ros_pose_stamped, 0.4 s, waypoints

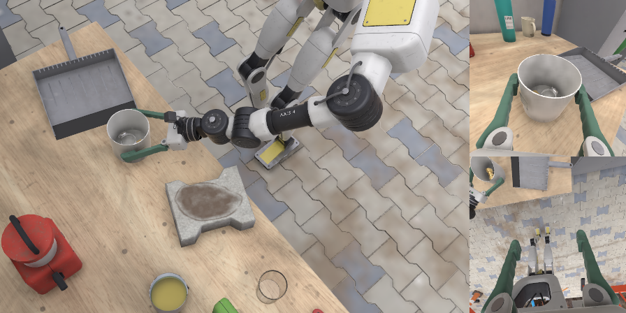R 483 -172 429, 0 0 -100, 0 -100 0, 124. L 753 96 64, 67 -64 -37, -69 -72 0, 124. Camera 1036 712 1254, -35 -30 -89, -77 63 9
right_pose: {position: {x: 0.4831, y: -0.1720, z: 0.4289}, orientation: {x: 1.000, y: 0.000, z: 0.000, w: 0.000}}
right_gripper: {position: 0.1240}
left_pose: {position: {x: 0.7529, y: 0.0955, z: 0.0637}, orientation: {x: 0.767, y: -0.309, z: 0.523, w: 0.208}}
left_gripper: {position: 0.1240}

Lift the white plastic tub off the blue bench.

right_pose: {position: {x: 0.4831, y: -0.1719, z: 0.4288}, orientation: {x: 1.000, y: 0.000, z: 0.000, w: 0.000}}
left_pose: {position: {x: 0.7540, y: 0.0958, z: 0.0632}, orientation: {x: 0.767, y: -0.308, z: 0.523, w: 0.207}}
left_gripper: {position: 0.1030}
